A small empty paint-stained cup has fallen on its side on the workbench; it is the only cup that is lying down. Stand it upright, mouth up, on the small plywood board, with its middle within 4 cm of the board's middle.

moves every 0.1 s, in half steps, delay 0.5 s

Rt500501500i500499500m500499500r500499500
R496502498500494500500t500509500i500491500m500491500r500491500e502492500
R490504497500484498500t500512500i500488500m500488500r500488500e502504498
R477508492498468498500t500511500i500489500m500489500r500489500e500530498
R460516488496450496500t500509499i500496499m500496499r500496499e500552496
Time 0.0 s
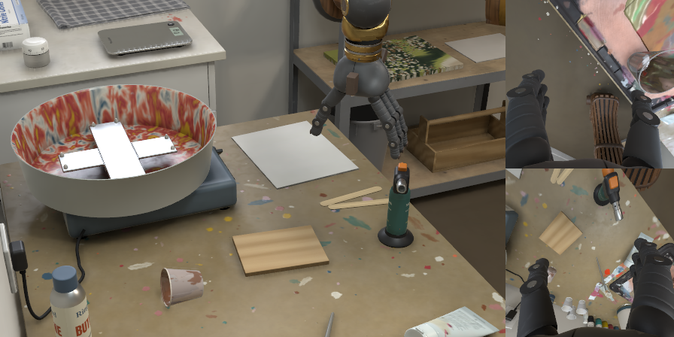C531 R540665558500600500591500458126t500425645i523574647m500574647r477574647e526607642 L652688420500600500409500542126t500576645i523426647m500426647r477426647e686658493

R450524485494440497500i500496499m500496499r500496499e503568494
R444528484494438497500t500499500
R440530483492438499500t500499500i500497500m500497500r500497500
R436532483490438499500t500501499
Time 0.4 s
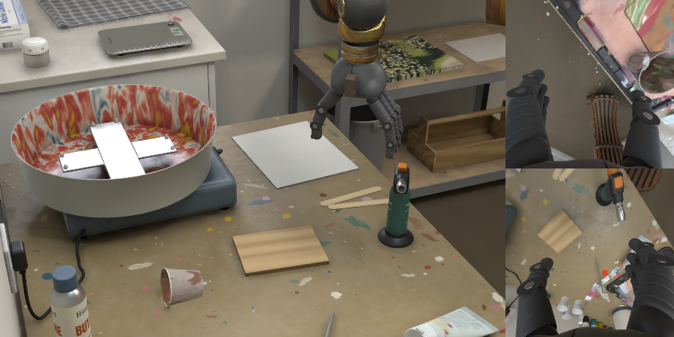C531 R538665557501600500594499466113t500433646i523564647m500564647r477564647e526607642 L652688419500600500409500542126t500576645i523426647m500426647r477426647e686658493

R432532481490440501500t500503501i500498501m500498501r500498501
R427534480488442501500t500502499i500500501m500500501r500500501
R423538478488444503500t500501500i500501500m500501500r500501500
R419540477487446506500i500501500m500501500r500501500
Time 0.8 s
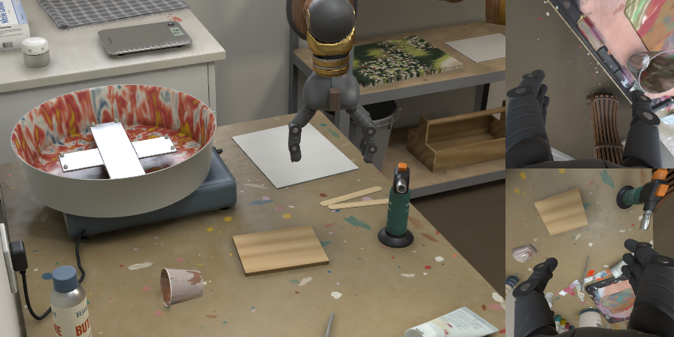C531 R527671554505600496599495510103t500438645i523559646m500559646r477559646e526623641 L652688420500600500409500542126t500576645i523426647m500426647r477426647e686658493

R419540475487448507500
R417540475487450509500
R417540475487450511500
R417538475488448515500
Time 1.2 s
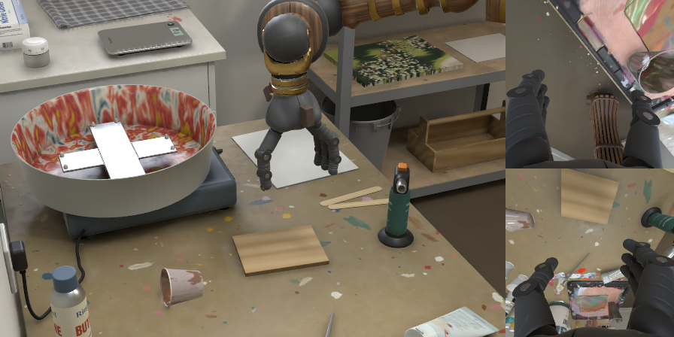C531 R511678549509599491585497553100t500440645i523558647m500558647r477558647e529639636 L652688420500600500409500542126t500576645i523426647m500426647r477426647e686658493

R419538475488446517500
R423536476490446521500
R427532480494444523500
R432530481497440525500
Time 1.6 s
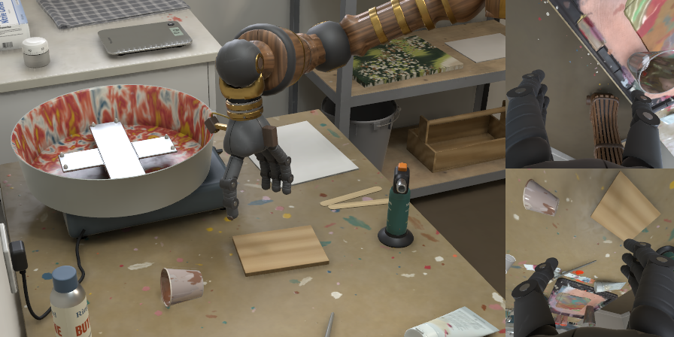C531 R494688543510598485558507581101t500440645i523558647m500558647r477558647e532651624 L652688420500600500409500542126t500576645i523426647m500426647r477426647e686658493

R442526482499442524500
R452520485501448524500
R465512490500458520500
R477506496502472514500
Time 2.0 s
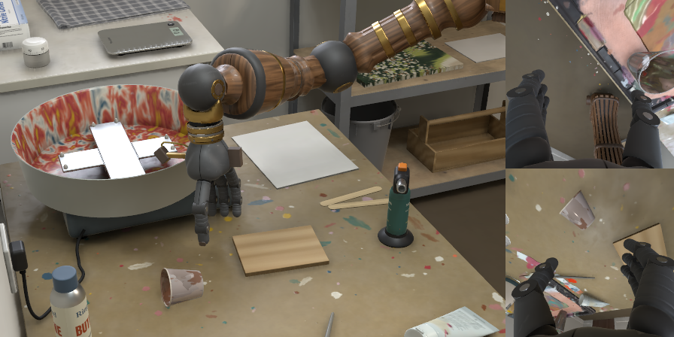C531 R476696538505598480519519596101t500440645i523558647m500558647r477558647e533656611 L652688420500600500409500542126t500576645i523426647m500426647r477426647e686658493

R488502499501486508500
hold
hold
R500500500500500500500
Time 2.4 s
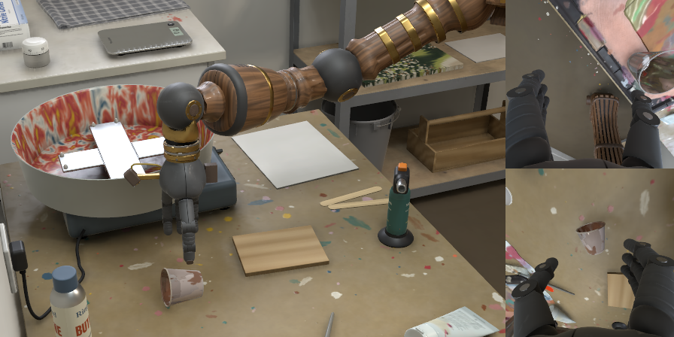C531 R465702534499598480476519595101t500440645i523558647m500558647r477558647e534655598 L652688419500600500409500542126t500576645i523426647m500426647r477426647e686658493

hold
R500502500t500505500i500496500m500496500r500496500
R500516498502498502500t500509500i500495500m500495500r500495500
R502536496504498504500t500507500i500497500m500497500r500497500
R501558492508498503500t500501500i500497500m500497500r500497500
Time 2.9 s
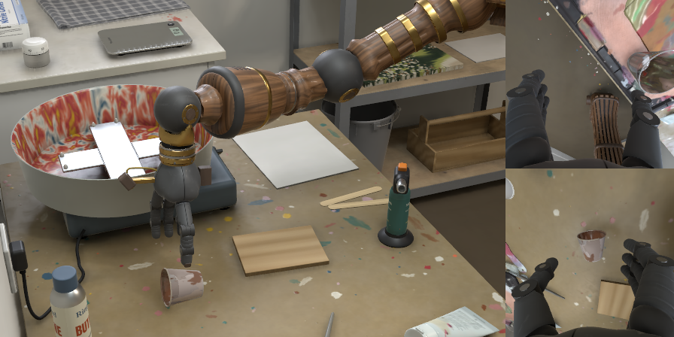C531 R463703534496598480466517592101t500440645i523558647m500558647r477558647e534654596 L652688420500600500409500542126t500576645i523426647m500426647r477426647e686658493

R501568492510496503500t500500499i500496500m500496500r500496500
R501564492t500501500
R500552496i500496500m500496500r500496500
R498534498t500503500i500496500m500496500r500496500
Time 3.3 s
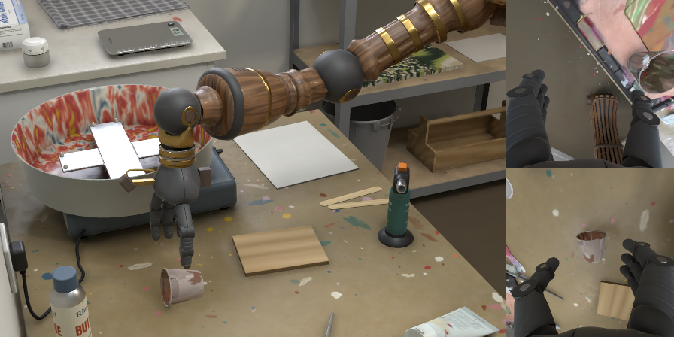C531 R463705534496598481465516592095t500443645i523556647m500556647r477556647e534654595 L652688420500600500409500542126t500576645i523426647m500426647r477426647e686658493

R500520498t500503500
R500508500t500503500
hold
Rt500512500i500494500m500494500r500494500
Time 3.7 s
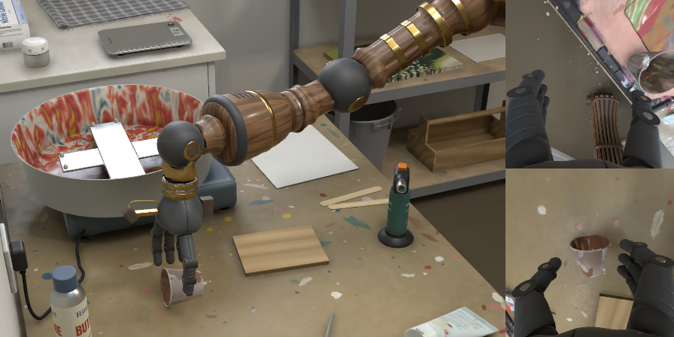C531 R463718532495599486463511592089t500446645i523552647m500552647r477552647e537656588 L652688419500600500409500542126t500576645i523426647m500426647r477426647e686658493

Rt500502500i500499500m500499500r500499500
Rt500505500i500497500m500497500r500497500
Rt500497500i500502500m500502500r500502500
hold
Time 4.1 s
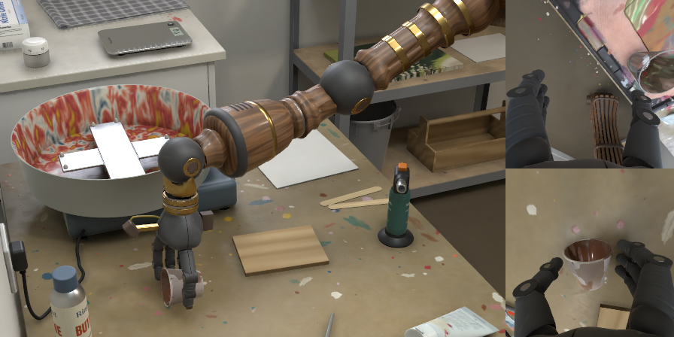C531 R463724532494599486463511592083t500448645i523549647m500549647r477549647e537655586 L652688420500600500409500542126t500576645i523426647m500426647r477426647e686658493

hold
R500498502t500504500i500495500m500495500r500495500
Rt500512500i500488500m500488500r500488500
hold
Rt500511500i500488500m500488500r500488500
Rt500511500i500490500m500494500r500490500
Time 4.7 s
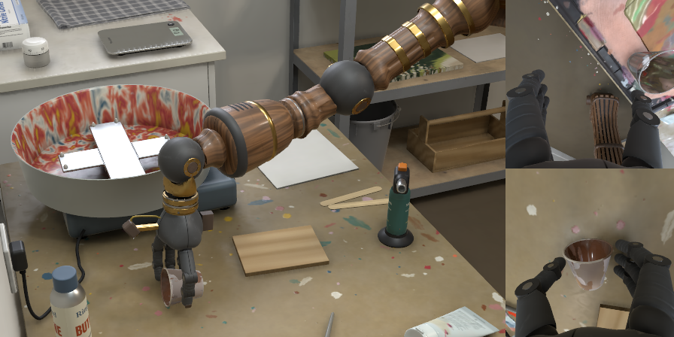C531 R462724532494599486463511592077t500452645i523547647m500547647r477547647e537656586 L652688419500600500409500542126t500576645i523426647m500426647r477426647e686658493

Rt500502500i500499500m500499500r500499500
Rt500502499
Ri500500499
Rt500505499i500495499m500497499r500498499
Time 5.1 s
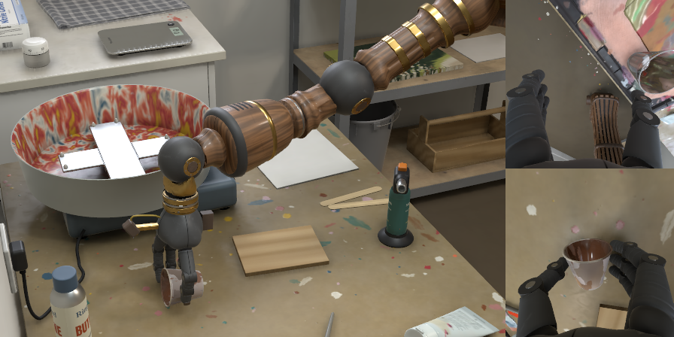C531 R462723532494599486463511592059t500461645i523537647m500537647r477537647e537656586 L652688420500600500409500542126t500576645i523426647m500426647r477426647e686658493

Rm500496499
hold
R502496498m500497500
R507484493496504496500
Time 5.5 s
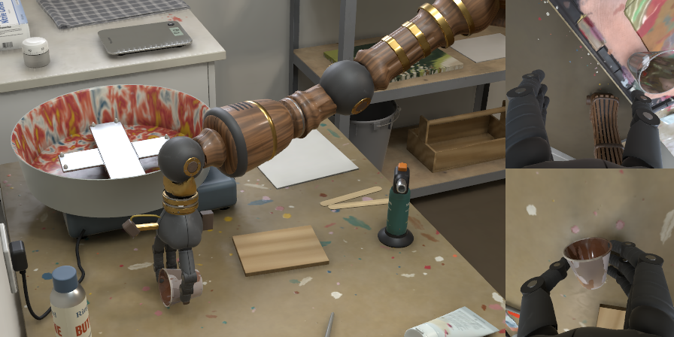C531 R462723532494599486463511592054t500463645i523536647m500535647r477534647e537656586 L652688420500600500409500542126t500576645i523426647m500426647r477426647e686658493

R515470486489506495500
R518454482478504498500
R522448481466500504500
R525458487459488513500 L500496504
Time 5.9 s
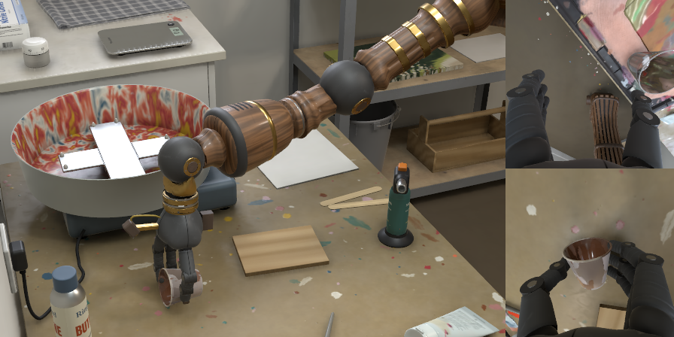C531 R462723532494599486463511592053t500463645i523535647m500534646r477532646e537656586 L652688420500600500409500542126t500576645i523426647m500426647r477426647e686658493

R527472487458478519500 L502498502
R535482488456474525500
R543486491457472527500
R556488496459472527500
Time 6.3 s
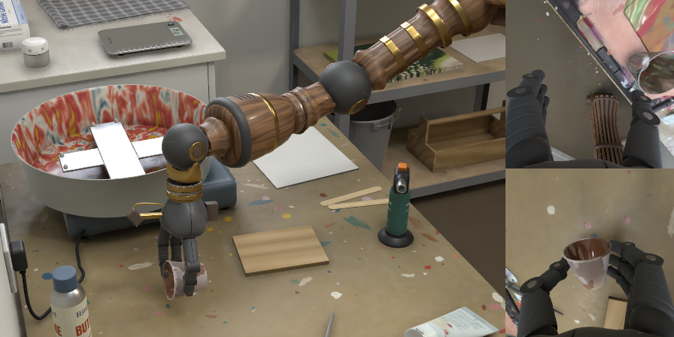C531 R465716529495597475466522591053t500463645i523535647m500533647r477532646e537658592 L652688419500600500409500542126t500576645i523426647m500426647r477426647e686658493

R562488499461474526500
R565490505465480526500 L498498500
R565494509467484526500
R564498517470490523500
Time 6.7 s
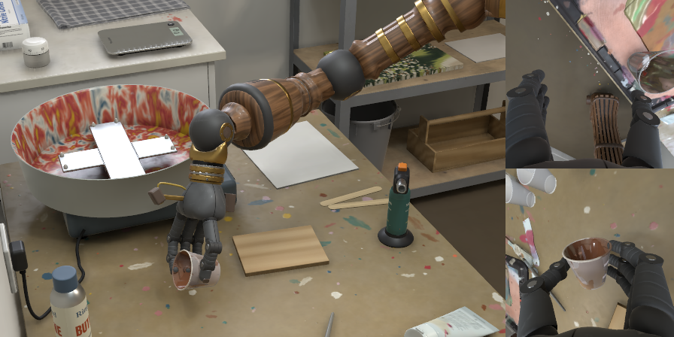C531 R472710525487583446447541575053t500463645i523535647m500533647r477532646e538663616 L652688420500600500409500542126t500576645i523426647m500426647r477426647e686658493

R561500525472494521500
R551502529478500521500
R538506532484504518500
R536504530486504516500
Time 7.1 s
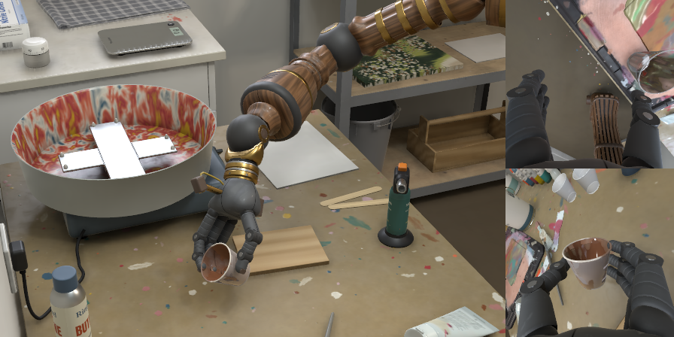C531 R486708525484562423428546552053t500463645i523535647m500533647r477532646e539658639 L652688420500600500409500542126t500576645i523426647m500426647r477426647e686658493

R535508544488508519500 L502500502
R533510565491516525500
R527512584493522531500 L502496502
R520512594494524535500
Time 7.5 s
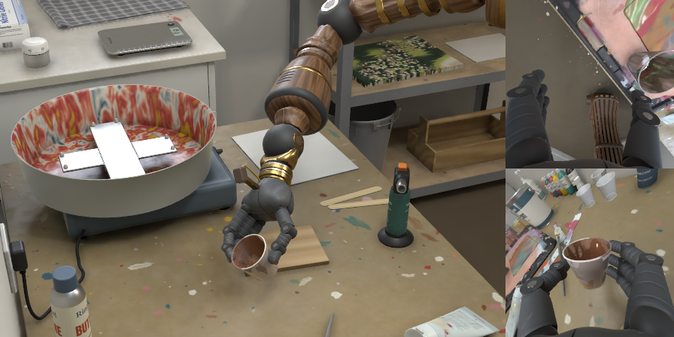C531 R497708530478544413419541542053t500463645i523535647m500533647r477532646e540649653 L652688420500600500409500542126t500576645i523426647m500426647r477426647e686658493

R513512595496524535500
R510510587498520534500 L498500498
R507506568497514528500
R507504542498508518500
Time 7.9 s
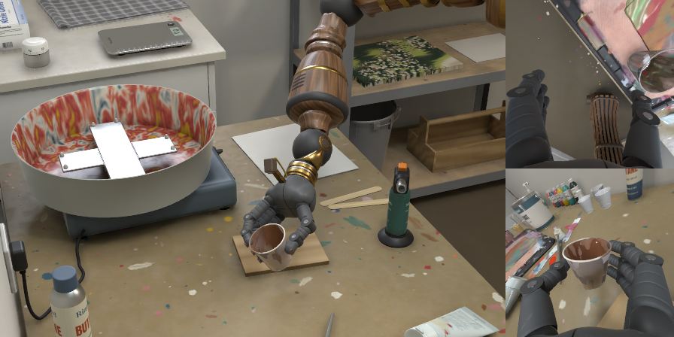C531 R504710542464532413417531546053t500463645i523535647m500533647r477532646e541642660 L653688420500600500409500542126t500576645i523426647m500426647r477426647e686658493

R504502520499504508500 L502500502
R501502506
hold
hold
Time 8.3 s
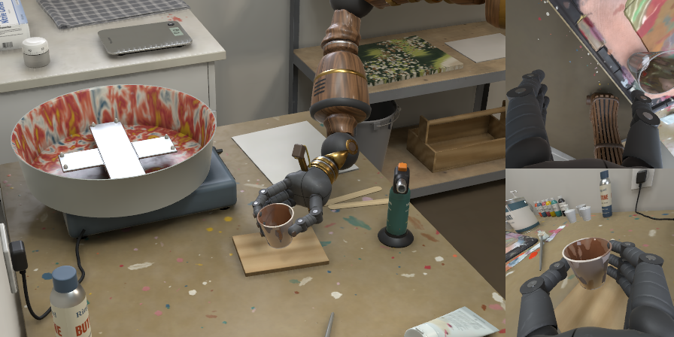C531 R507712562444518419420511559053t500463645i523535647m500533647r477532646e548641669 L652688419500600500409500542126t500576645i523426647m500426647r477426647e686658493

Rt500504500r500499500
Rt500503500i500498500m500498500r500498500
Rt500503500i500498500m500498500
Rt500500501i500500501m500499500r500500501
